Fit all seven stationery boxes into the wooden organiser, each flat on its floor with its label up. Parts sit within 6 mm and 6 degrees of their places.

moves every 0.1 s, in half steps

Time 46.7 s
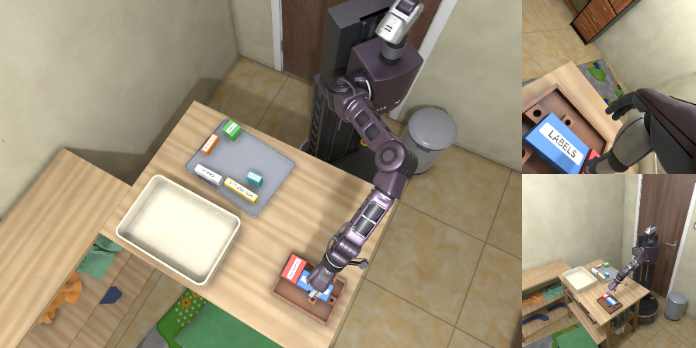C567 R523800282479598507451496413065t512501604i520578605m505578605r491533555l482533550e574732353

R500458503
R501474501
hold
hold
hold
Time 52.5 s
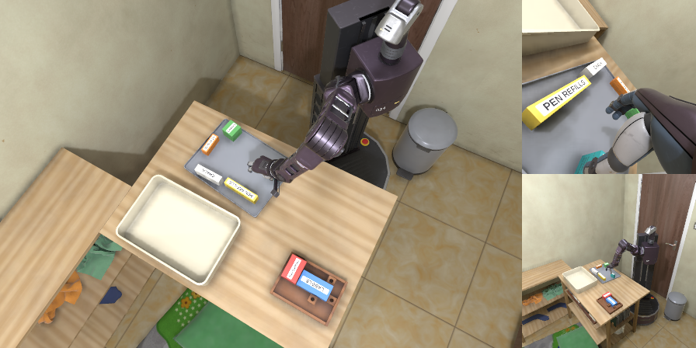C567 R480815379499599517411491545068t512499604i520580605m505580605r491533555l482533550e526712361

R548504526526498481500
R536508529522498485500
R529510525517500489500
R517508514509500495500
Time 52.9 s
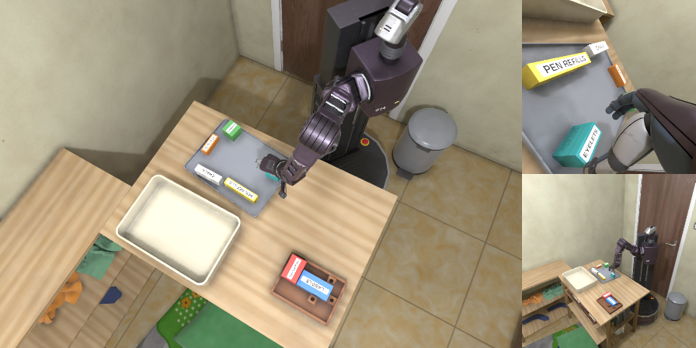C567 R488816384509595531410494543068t512499604i520580605m505580605r491533555l482533550e523711363

hold
hold
hold
R501518501e489518491
R503536500
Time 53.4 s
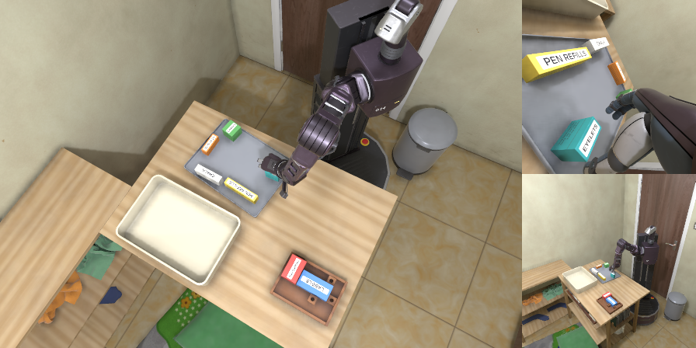C567 R489818385510594532410494543068t512499604i520580605m505580605r491533555l482533550e522712362

R503544500
R503536500
R501520501500500500500
hold
